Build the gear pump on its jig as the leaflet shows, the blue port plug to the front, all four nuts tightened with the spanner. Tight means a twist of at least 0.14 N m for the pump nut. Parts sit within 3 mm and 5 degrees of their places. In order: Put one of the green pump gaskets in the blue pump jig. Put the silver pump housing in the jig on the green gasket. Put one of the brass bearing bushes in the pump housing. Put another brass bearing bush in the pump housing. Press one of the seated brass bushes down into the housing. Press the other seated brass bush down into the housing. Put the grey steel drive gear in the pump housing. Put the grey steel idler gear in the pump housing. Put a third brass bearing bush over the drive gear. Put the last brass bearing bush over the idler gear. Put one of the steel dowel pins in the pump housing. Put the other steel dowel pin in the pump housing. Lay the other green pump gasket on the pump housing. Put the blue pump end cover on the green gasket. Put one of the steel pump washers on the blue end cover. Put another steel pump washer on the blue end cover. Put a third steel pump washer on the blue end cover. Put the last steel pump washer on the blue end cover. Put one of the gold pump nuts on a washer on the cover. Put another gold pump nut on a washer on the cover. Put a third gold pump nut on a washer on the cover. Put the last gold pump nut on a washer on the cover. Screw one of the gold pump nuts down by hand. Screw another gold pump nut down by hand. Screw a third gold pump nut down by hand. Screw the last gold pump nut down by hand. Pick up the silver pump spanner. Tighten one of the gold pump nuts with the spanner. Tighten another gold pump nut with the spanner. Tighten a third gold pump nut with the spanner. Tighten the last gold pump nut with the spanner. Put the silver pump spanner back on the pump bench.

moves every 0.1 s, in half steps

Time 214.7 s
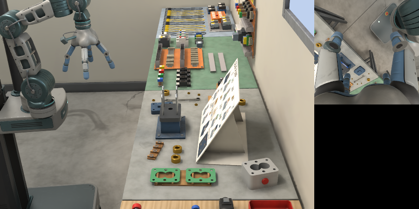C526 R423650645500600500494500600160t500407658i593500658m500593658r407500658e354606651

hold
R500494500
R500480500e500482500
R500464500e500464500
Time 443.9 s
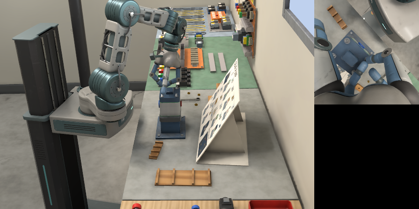C526 R496682661477597491503510599128t500374636i510500646m500521624r492500643e464591620

hold
Rt500514511i499500487r498500490
R500498500t500554530i512500475r485500477
R500490500499500498500t500595528i513500474r484500476
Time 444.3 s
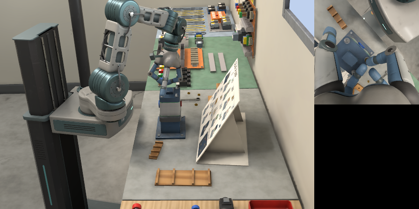C526 R496682661477597491503510599095t500407659i514500630m500521624r485500629e464591620

R500484500499500494500t500603510i510500489r489500489
R498474505502500488500t500580497i504500498r497500499
R498464525503498486500t500578489i500500502r501500503
R497464529504498483500t500569483
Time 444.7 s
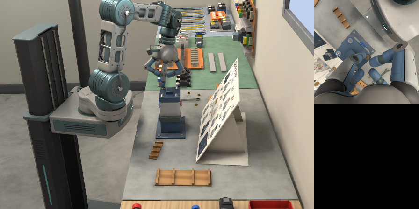C526 R496675662485598489503512599007t500495660i521500624m500521624r479500624e460590618

R499462503501500482500t500522490i499500501
R497462493500500480500t500500499
R498472501500500480500t500493503
R501486502499500487500t500494503
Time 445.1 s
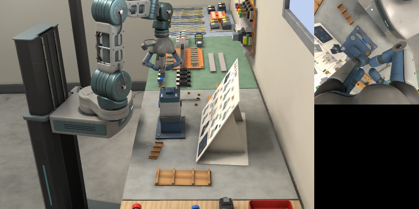C526 R496669661499599490505510599000t500502656i521500624m500521624r479500624e453588613

hold
hold
hold
Rt500491501
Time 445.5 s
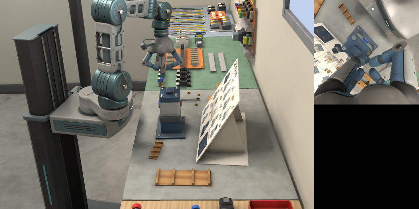C526 R496668661499599489505511599002t500500658i520500624m500521624r479500624e453588613

Rt500489501
Rt500489500
Rt500469509
Rt500466509
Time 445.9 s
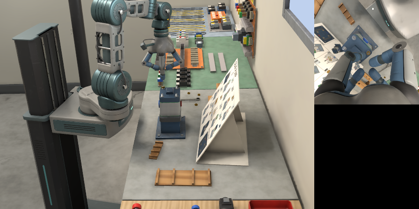C526 R496668661499599489505511599027t500475664i520500624m500521624r479500624e453588613

Rt500465507
Rt500464501
Rt500464497
Rt500466494
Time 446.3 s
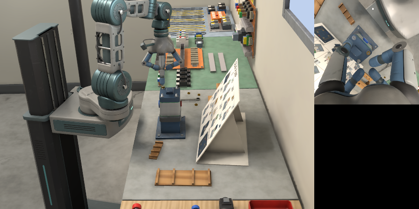C526 R496668661499599489505511599073t500428666i520500624m500521624r479500624e453588613

Rt500472492
Rt500477491
Rt500484492
R501500502t500487492
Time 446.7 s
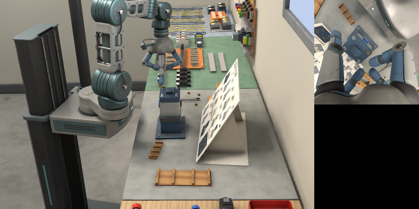C526 R496668661499599489505511599102t500400656i520500624m500521624r479500624e453588613

R510502513500502500500t500486491
R522506530500506500500t500481486
R534514553500510500500t500480484
R540520574502514499500
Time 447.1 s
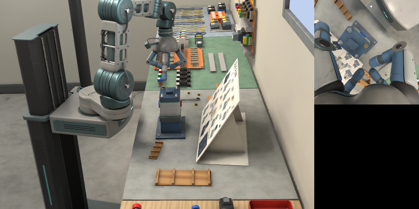C526 R501670669499599489510511599124t500378639i520500624m500521624r479500624e458589619

R541530591502518499500
R541538600502522499500
R543548599502524499500e559538588
R544558592502524499500
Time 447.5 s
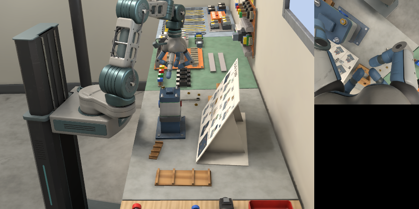C526 R510679690497599490526511596127t500375636i520500624m500521624r479500624e471594637

R548568577502526499500
R558576564502526499500
R564586547502526499500
R562594528501526497500
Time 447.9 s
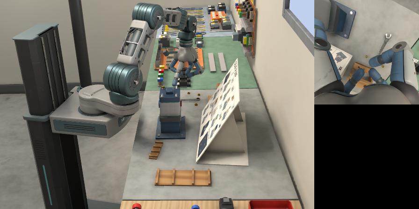C526 R522696703494599490544511589127t500375636i520500624m500521624r479500624e485605653

R558598512503524497500
R552600504504520498500
R538590497502516499500
R523576497502514499500
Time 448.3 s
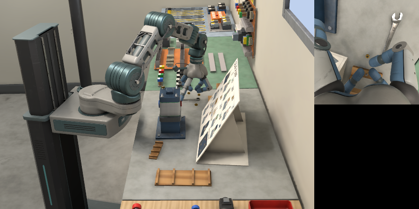C526 R532717704493599491556511582127t500375636i520500624m500521624r479500624e495616660

R510556498501510497500e511534506
R506538498
R502518499
hold
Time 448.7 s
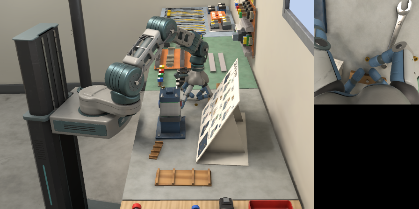C526 R533724704494599492559510580127t500375636i520500624m500521624r479500624e497621662

R499500498500502500500
R499500498
hold
R500502500
R500516500
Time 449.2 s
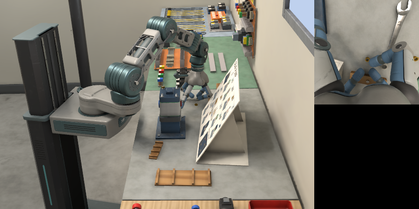C526 R533724703494599492560510579127t500375636i520500624m500521624r479500624e497621662

R500530500500502500500
R500536500500504500500
R500530500
R499516498
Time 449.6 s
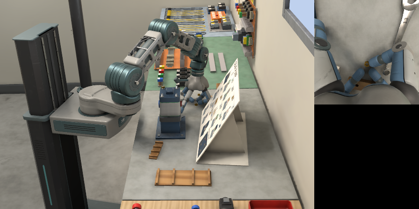C526 R533730703493599492561511578127t500375636i520500624m500521624r479500624e499624663

hold
R500500500
hold
hold
hold
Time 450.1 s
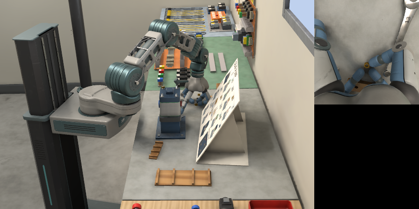C526 R533731703494599492561510578127t500375636i520500624m500521624r479500624e499625664

Ri494500502r506500502
hold
Ri494500502r506500502
Ri494500502r506500502
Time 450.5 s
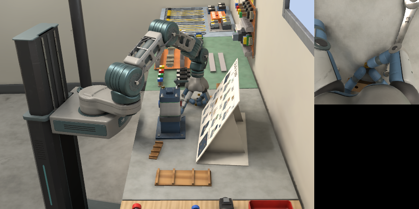C526 R533731703494599492561510578127t500375636i515500627m500521624r485500626e499625664

Ri493500502r507500502
Ri493500502r507500502
Ri493500501r507500501
Ri493500501r507500501
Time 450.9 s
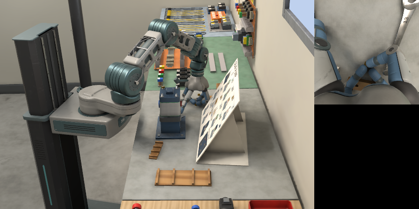C526 R533730703494600492561510578127t500375636i511500631m500521624r488500631e499624663

Ri493500501r507500501
Ri493500501r507500501
Ri493500501r507500501
Ri493500501r507500501
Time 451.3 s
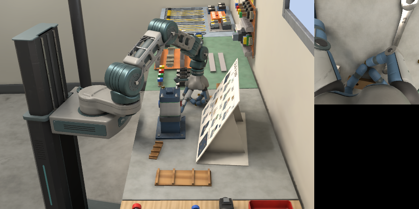C526 R533729704494600492561510578127t500375636i511500635m500521624r489500635e498624663

R498514496
R498498496
R498476496
R498440496500492500500i493500501r507500501
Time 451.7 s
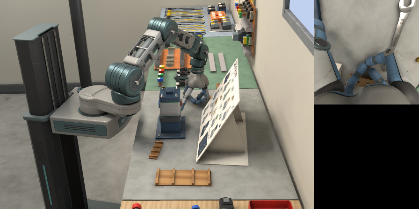C526 R533725703494599492561510579127t500375636i510500639m500521624r489500638e498622662

R494406492500480500500i493500501r507500501
R489392481500470500500r507500501
R483392470500462500500i491500498r508500499
R477396457500456500500i491500496r509500496
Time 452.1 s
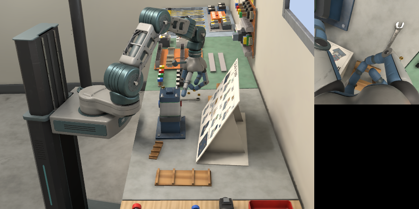C526 R530702698497600492540509591127t500375636i509500644m500521624r490500645e491610655

R471402447500454500500r510500495
R466408436498456501500
R460414428498460501500
R454422418498470501500
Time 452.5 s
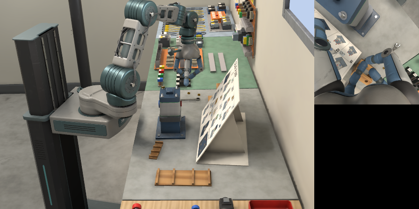C526 R523683684500600492511508599127t500375636i509500645m500521624r491500646e479598641

R450430408498482501500
R449444407
R453462411
R463490429
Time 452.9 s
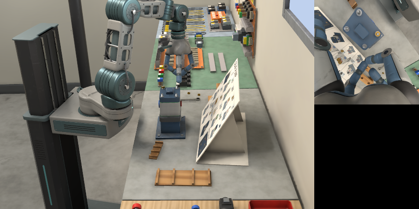C526 R513673665501600492505508600127t500375636i509500645m500521624r491500646e464591623

R472514451
R484528474
R496530491
R500520500
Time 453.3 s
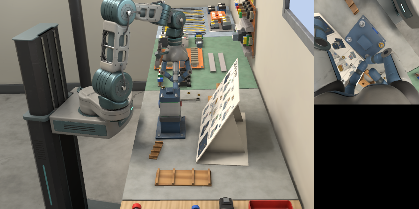C526 R510678661500600491505509599127t500375636i509500645m500521624r491500646e461590619

hold
hold
hold
hold
R500500500498500496500
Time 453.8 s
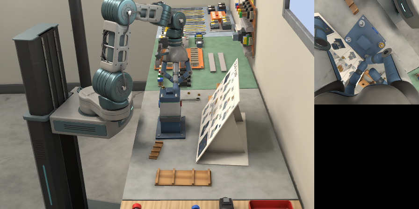C526 R510678661500600491506509599127t500375636i509500645m500521624r491500646e461590619

R497502499498500490500e482500499
R497502499498500486500
R495502498500500485500
R498504501500500485500
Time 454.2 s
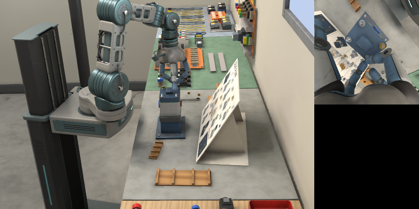C526 R510679660510599490507509599127t500375636i509500645m500521624r491500646e457590619

R498504501498500486500
R497506499498500490500
R500510500
R500512500
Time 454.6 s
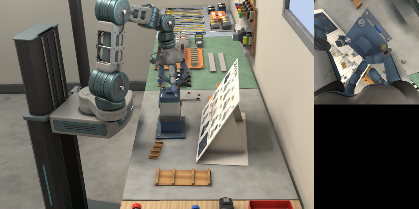C526 R509681660516598489507510599127t500375636i509500645m500521624r491500646e456589618

R500510500
R500506500
hold
hold
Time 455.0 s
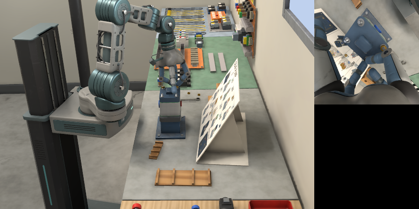C526 R510682660516598489507510599127t500375636i509500645m500521624r490500646e456589618

Rt500513511i501500489r501500488
R500498500t500553529i514500477r487500476
R500492500501500502500t500595528i515500476r486500474
R500484500502500504500t500601510i511500486r489500485
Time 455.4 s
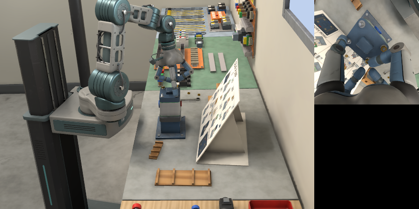C526 R509681658514598488509511599078t500424665i520500623m500521624r480500623e456589618

R502474506502498506500t500586493i504500497r496500496
R507466525504496509500t500576489i500500502r500500502
R509468526505496511500t500560481i499500503r501500503
R504458500504500514500t500512494
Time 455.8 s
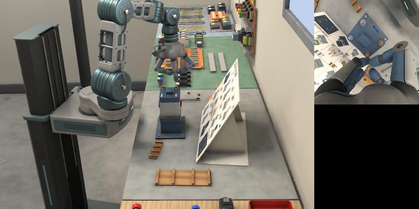C526 R510673661507599489506511599000t500508654i522500624m500521624r479500624e457589618

R499460494502500514500t500497501
R503474501500500515500t500491504
R503488501
hold
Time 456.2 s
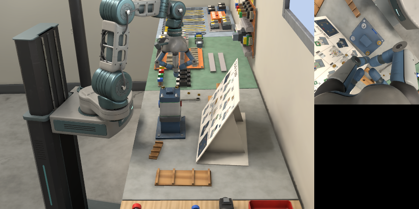C526 R510668660499599489506511599001t500500657i521500624m500521624r479500624e459589619

R499498498t500499501
hold
R500500500t500492501
Rt500489501
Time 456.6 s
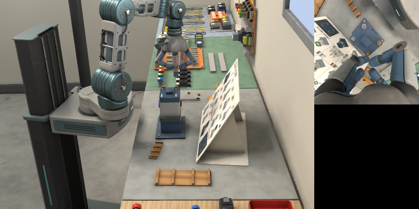C526 R510668660499599489506511599006t500496658i521500624m500521624r479500624e459589619

Rt500489500
Rt500469509
Rt500466509
Rt500465507
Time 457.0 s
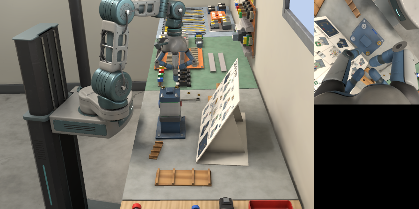C526 R510668660499599489506511599040t500462667i521500624m500521624r479500624e459589619

Rt500464501
Rt500464497
Rt500467494
Rt500473492
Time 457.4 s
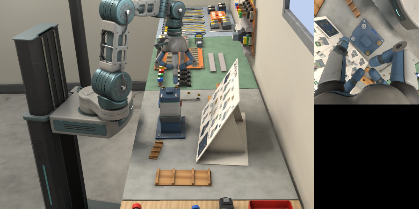C526 R510668660499599489506511599083t500419664i521500624m500521624r479500624e459589619

Rt500476490
Rt500480490
Rt500481489
R501500502t500480486
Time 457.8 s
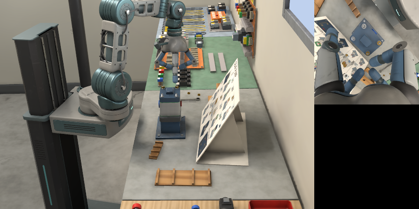C526 R510668660499599489506511599109t500392651i521500624m500521624r479500624e459589619

R506500515501494502500t500481485
R513502531503486501500t500485487
R523514553503472501500
R530524570503460501500
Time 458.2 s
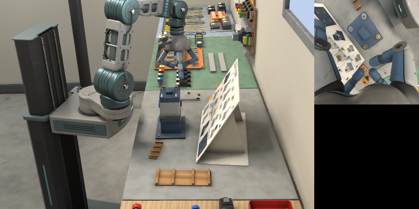C526 R513670669500600491491509599126t500376637i521500624m500521624r479500624e463590623

R535534581503450503500
R536540585505444502500
R534542584504440500500
R533544582504436498500
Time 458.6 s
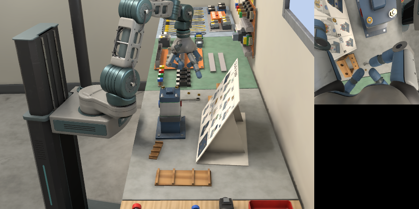C526 R521678687501600493450507586126t500376637i521500624m500521624r479500624e474594636

R534546579504436498500e536534559
R533546577504436498500e535532557
R532548574506434498500e534530553
R532552574504434498500
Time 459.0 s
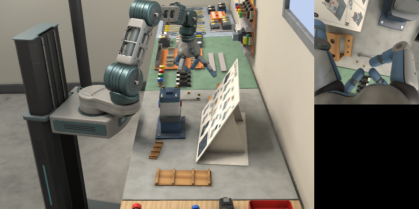C526 R528689703504600497415505553126t500376637i521500624m500521624r479500624e483601649

R531554572503434497500
R531556572503434497500
R530560570503436497500
R528564566502438495500
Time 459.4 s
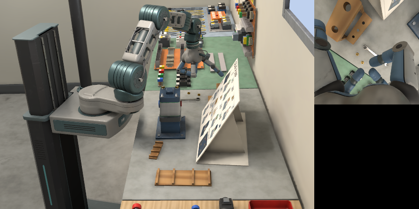C526 R534701719506600500400506508126t500376637i521500624m500521624r479500624e490609662

R527570563502440495500
R524576557502444495500
R519576544502452495500
R513568529502462495500
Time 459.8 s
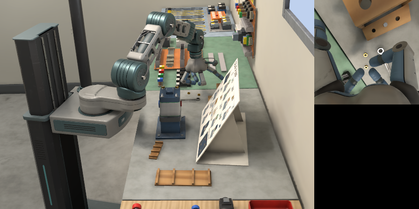C526 R539717730508600503405508469126t500376637i521500624m500521624r479500624e496619674

R506550515500474496500e506536515
R504534505501484497500e504526505
R503518501e502510499
R500506500
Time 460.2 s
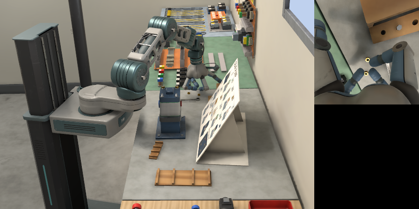C526 R539724731509600504409510459126t500376637i521500624m500521624r479500624e498624676

hold
hold
R499516498
R499532498499500498500
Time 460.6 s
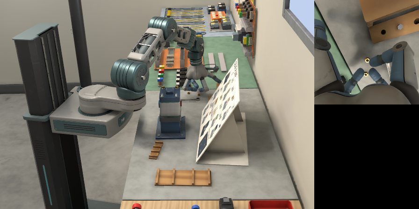C526 R539726731509599504409510460126t500376637i521500624m500521624r479500624e498625676

R499536498
R500530500
hold
R500504500
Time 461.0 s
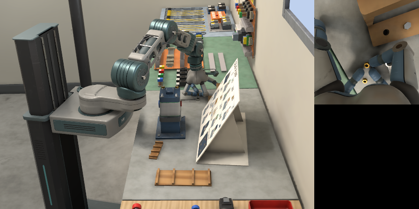C526 R539731731509599504409510460126t500376637i521500624m500521624r479500624e498628678

R500500500
hold
Ri494500502r506500502
hold
Ri494500502r506500502
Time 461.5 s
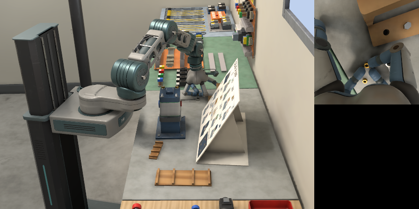C526 R539731731510599504409510460126t500376637i517500626m500521624r484500626e498628678

Ri494500502r506500502
Ri493500502r507500502
Ri493500502r507500502
Ri493500501r507500501
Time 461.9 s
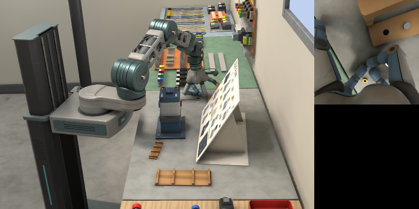C526 R539730731510599504409511460126t500376637i512500630m500521624r488500630e498628678

Ri493500501r507500501
Ri493500501r507500501
Ri493500501r507500501
Ri493500501r507500501
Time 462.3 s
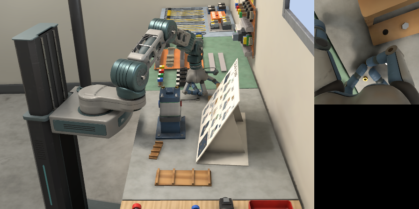C526 R539729731510599505409511460126t500376637i511500634m500521624r489500634e498627678

Ri493500501r507500501
hold
R501514497
R501502497
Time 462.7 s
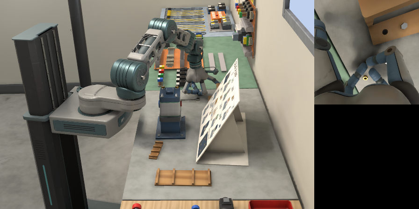C526 R539728731510599505409511460126t500376637i511500637m500521624r490500637e498627677

R501482497
R498454490
R492426482500504500500i493500501r507500501
R483416455500508500500
